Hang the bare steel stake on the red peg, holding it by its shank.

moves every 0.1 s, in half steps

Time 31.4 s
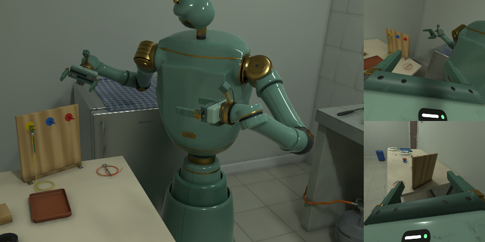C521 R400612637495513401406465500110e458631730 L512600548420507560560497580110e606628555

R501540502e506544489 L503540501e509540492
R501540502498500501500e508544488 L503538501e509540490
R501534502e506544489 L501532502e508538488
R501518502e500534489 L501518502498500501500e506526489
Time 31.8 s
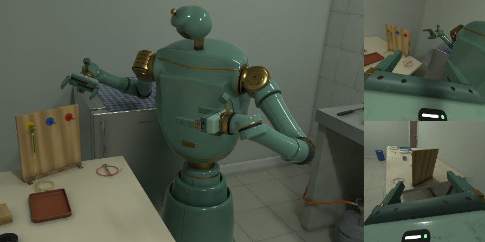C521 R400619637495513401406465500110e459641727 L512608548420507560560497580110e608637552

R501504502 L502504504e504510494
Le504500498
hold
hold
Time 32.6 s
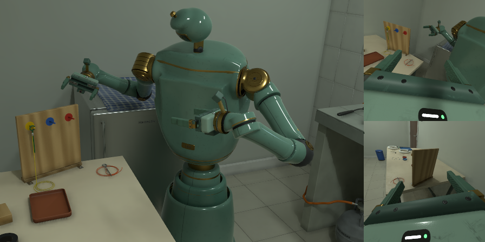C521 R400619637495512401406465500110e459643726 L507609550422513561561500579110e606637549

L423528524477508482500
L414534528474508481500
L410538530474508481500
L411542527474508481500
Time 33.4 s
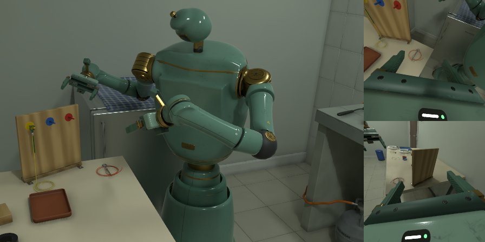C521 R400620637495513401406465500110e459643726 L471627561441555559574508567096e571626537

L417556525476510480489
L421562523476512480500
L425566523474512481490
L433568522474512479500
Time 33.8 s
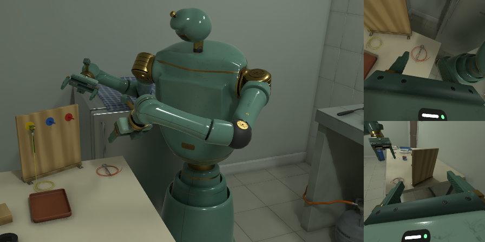C521 R400620637495513401406465500110e459643726 L454641566456572553581507558075e551618539

L441570521474514479489
L451572517475514478500
L462570514476514480490
L477558512480512483500
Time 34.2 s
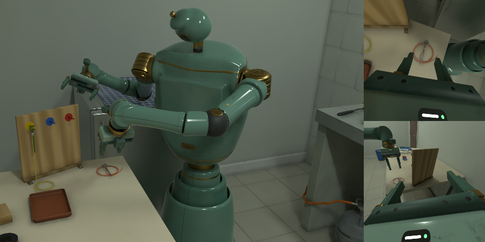C521 R400620637495513401406465500110e459643726 L445655570473586544588503548054e533612547

L489544509486508487494
L495528504490506491500
L499516503
L501506502497500497500
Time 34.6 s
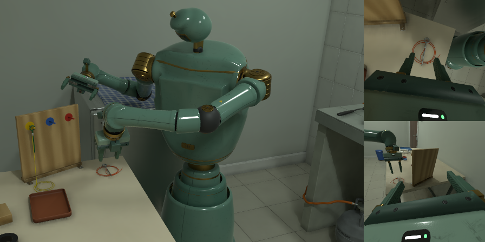C521 R400620637495513401406465500110e459643726 L444660571480590540590501545048e527611551

L500504500499500498500
hold
hold
hold
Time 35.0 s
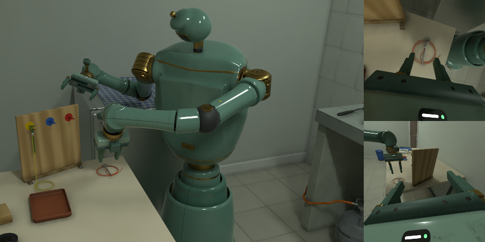C521 R400620637495512401406465500110e459643726 L443661571481590539590500544048e526611552

hold
L498514510500500500478
L492528517
L490534517499498498500
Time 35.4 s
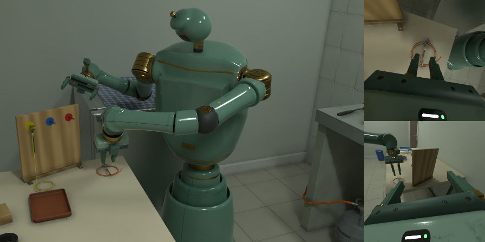C521 R400620637495512401406465500110e459643726 L442665573481590539590500544026e525613553

L493532514
L496532510
L497530508e497524512
L499520503
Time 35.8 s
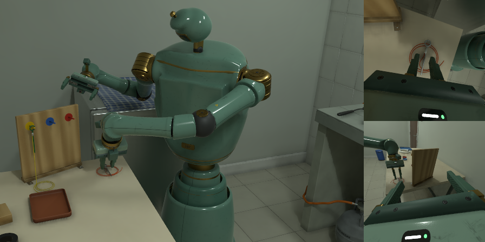C521 R400620637495513401406465500110e459643726 L441672575481590539589499545026e524617556

L500512500
L500504500498500501500
L501502502
hold
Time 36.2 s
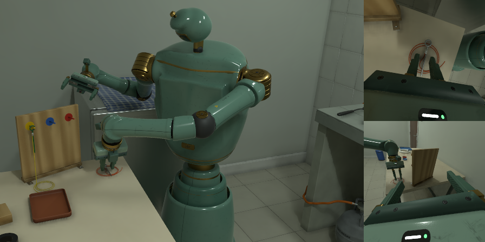C521 R400620637495512401406465500110e459643726 L441673575481590538589500545026e524618556

hold
L500500500500500500474
hold
hold
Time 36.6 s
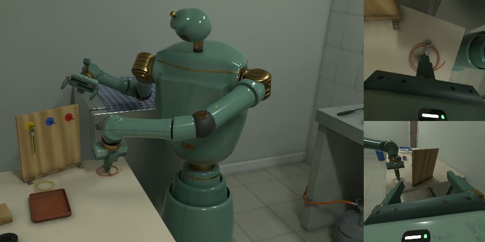C521 R400620637495512401406465500110e459643726 L441673575481590538589500545000e524618556

hold
L500496500
L500492500
L501484502
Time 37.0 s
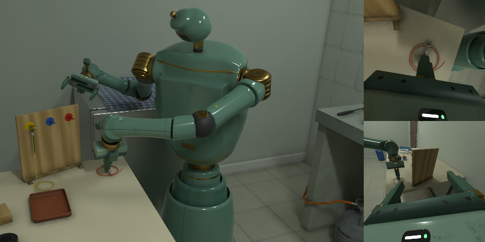C521 R400620637495512401406465500110e459643726 L441672575481590538589500545000e524618556

L503472501
L502462499
L500458500
L500460500
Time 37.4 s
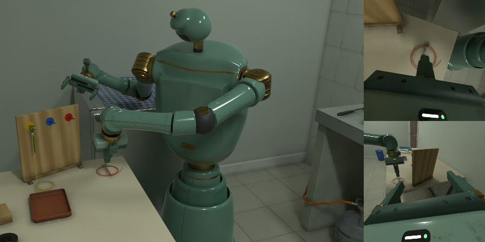C521 R400620637495512401406465500110e459643726 L441664575481590538589500545000e524614554

L501474502
L501486502
hold
hold
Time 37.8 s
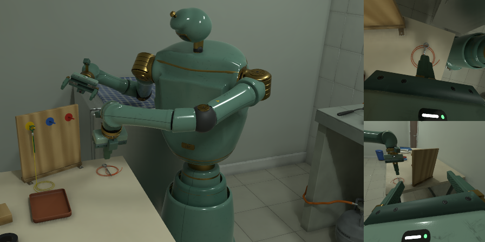C521 R400620637495512401406465500110e459643726 L441661575481590538589500545000e524612554

hold
L504516498500500500526
L506532498
L504540500
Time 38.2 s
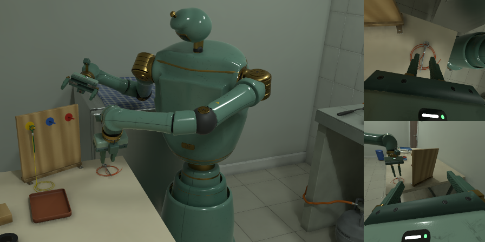C521 R400620637495513401406465500110e459643726 L442666575481590538589500545026e524614554

L502538504501500502500
L500532504
L499526503
L499518503
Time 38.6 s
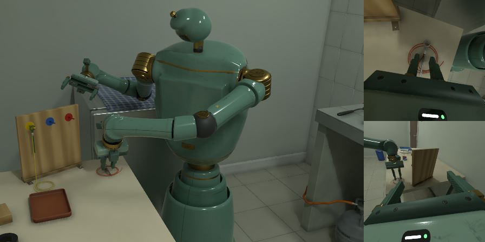C521 R400620637495513401406465500110e459643726 L442673576481590539589500545026e524618555

L501510502
L501504502
L500502500
hold
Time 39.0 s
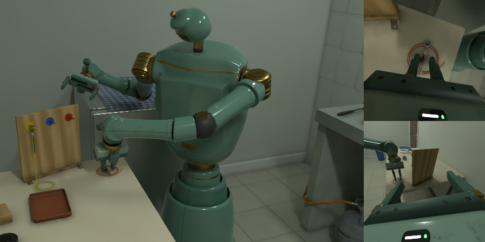C521 R400620637495512401406465500110e459643726 L442674576480590539589500545026e524618556

hold
L501500502500500500474
hold
hold
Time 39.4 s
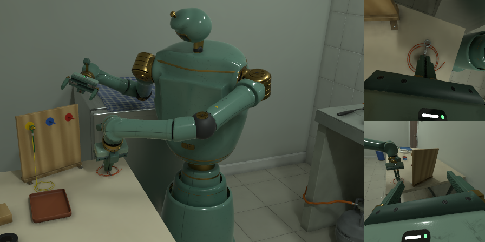C521 R400620637495512401406465500110e459643726 L442674576480590539589500545002e524618556

L502498499
hold
L500492500
L500484500
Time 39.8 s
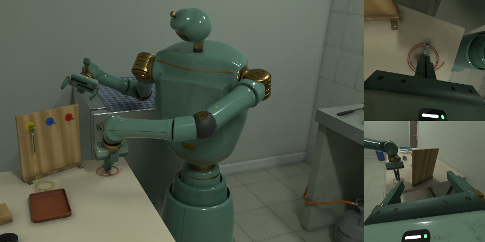C521 R400620637495512401406465500110e459643726 L442673576480590539589500545002e524618556

L501472502
L502462499
L502458499
L501460502
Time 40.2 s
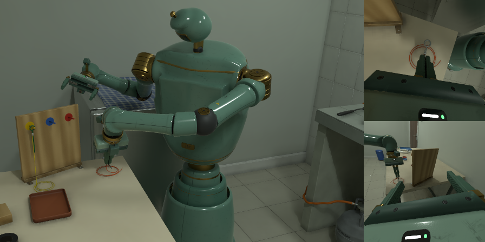C521 R400620637495512401406465500110e459643726 L442665576480590539589500545002e525614554

L501472502
L501486502
L500494500
hold
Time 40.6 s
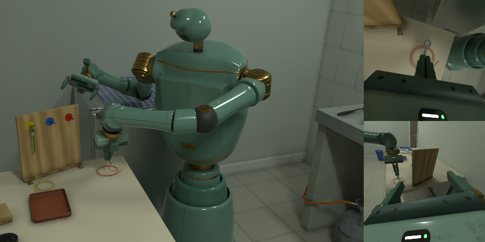C521 R400620637495512401406465500110e459643726 L442662576480590539589500545002e525612553

hold
hold
L498488501507498506500
L496474502514494513500
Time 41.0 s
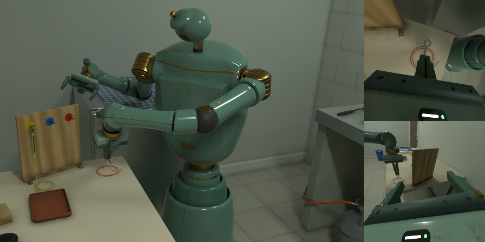C521 R400620637495512401406465500110e459643726 L441661576478588541589501546002e525613553

L494464501519490520500
L490460498523488523500e533536486
L487460495525488524500
L483462492525488524500
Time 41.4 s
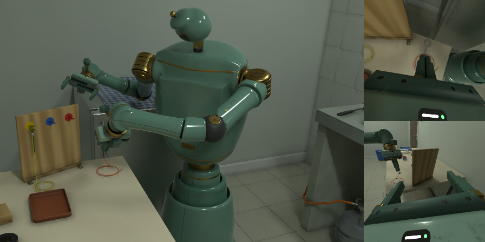C521 R400620637495512401406465500110e459643726 L439654575462577551584506553002e532619550

L483466490525488524500
L482468488526488526500
L481470486526488526500
L480472484525488524500
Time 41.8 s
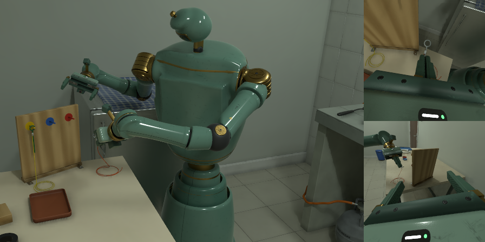C521 R400620637495512401406465500110e459643726 L435646572443556560577510563002e536626550

L480474484527490523500
L478476485527490523500
L478478485527490523500
L478478485525490524500
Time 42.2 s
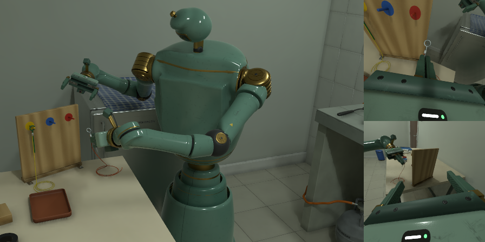C521 R400620637495513401406465500110e459643726 L430642569431534565571509570002e536633553

L479480487528490525500
L479480487528490525500
L480482489527492523500
L479482492527492523500
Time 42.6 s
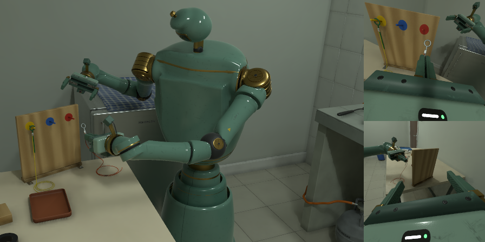C521 R400620637495513401406465500110e459643726 L426638566424508564564506576002e534638559

L481484495527492523500
L482484499527492523500
L486484502525494522500
L486486504524496520500
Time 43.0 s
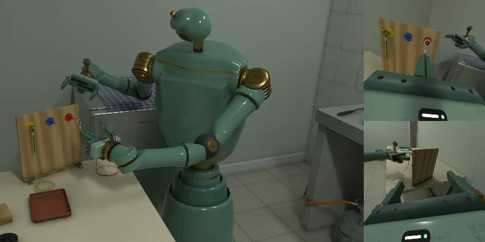C521 R400620637495513401406465500110e459643726 L422635565421483559560501580002e530641566

L491488504517496514500
L495492504510498509500
hold
L501498502501500502500
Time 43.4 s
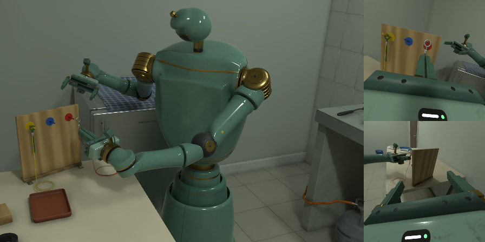C521 R400620637495512401406465500110e459643726 L421633566422475557559499581002e528642569

hold
hold
hold
L500500500
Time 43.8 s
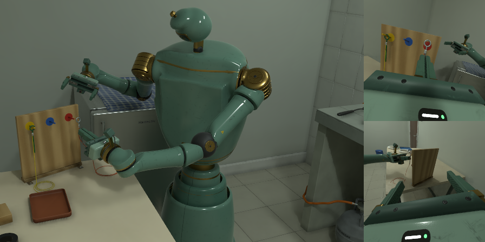C521 R400620637495512401406465500110e459643726 L421633566422474557559499581002e528642569

hold
L499498503
L492500508
L486502513502500499500
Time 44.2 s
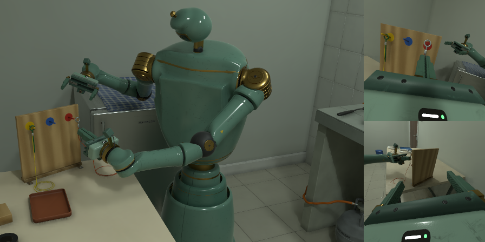C521 R400620637495512401406465500110e459643726 L421633567422474557559499581002e527642569

L483504516
L483504516
L482502519
L484502518
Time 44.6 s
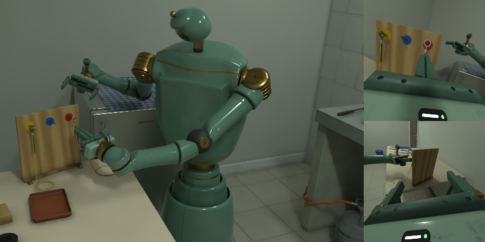C521 R400620637495512401406465500110e459643726 L416634570422474556559498581002e524640572

L484502520
L486504517
L487504514
L491506510
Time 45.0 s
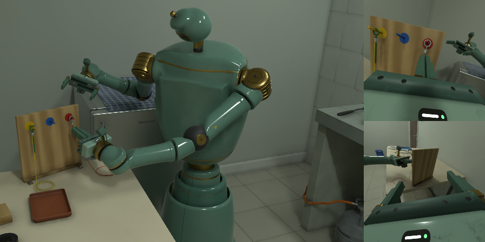C521 R400620637495512401406465500110e459643726 L413635574422474556559498581002e521638574

L495504504
L498504501
hold
hold
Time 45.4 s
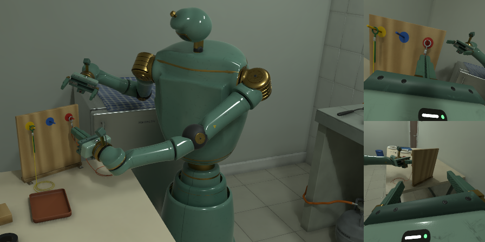C521 R400620637495512401406465500110e459643726 L413636574422474556559498581002e520637574

L500502500499500498520
hold
hold
L503498501
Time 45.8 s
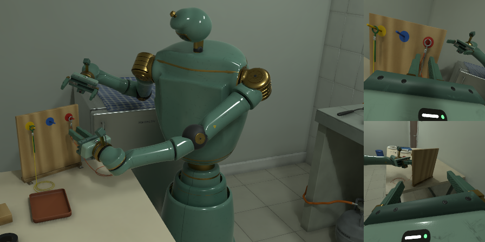C521 R400620637495512401406465500110e459643726 L413636574421474556559498581022e520637574

L504498498
L514498487
L526498474500500500523
L544500460
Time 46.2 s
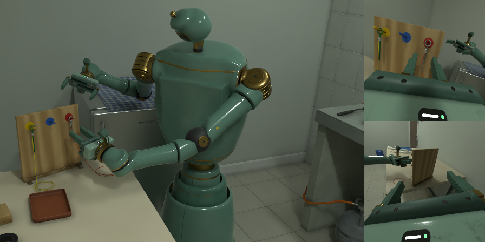C521 R400620637495512401406465500110e459643726 L416636570421475556559498581045e522639572

L553500451
L556500452
L549498457501500502500
L537500469
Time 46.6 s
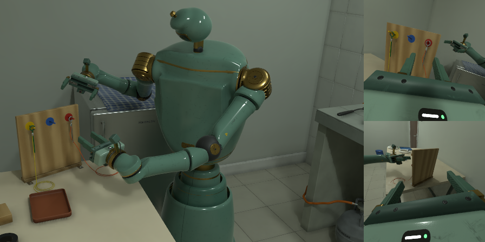C521 R400620637495512401406465500110e459643726 L427636560421474556558498581045e532644567

L524498481
L512498493
L504498498
hold
